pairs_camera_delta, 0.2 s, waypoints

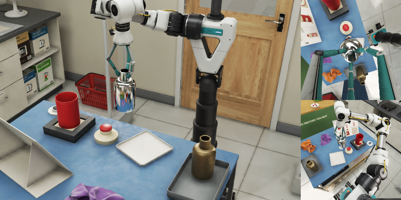R -115 -116 1704, 0 87 50, 98 -9 17, 39, tips 0 -24 198, 23 13 199, -23 14 199. Base. Camera 1140, 0 -87 -50

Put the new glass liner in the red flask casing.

position x=-61 y=-22 z=+20 rotation rx=+0.3 ry=-0.2 rz=+0.3 grip=-15 thumb thumb_x=+0 thumb_y=+20 thumb_z=-6 index index_x=-32 index_y=-15 index_z=-12 middle middle_x=+33 middle_y=-18 middle_z=-13 | base forward=+0 left=+0 turn_left=+0.0
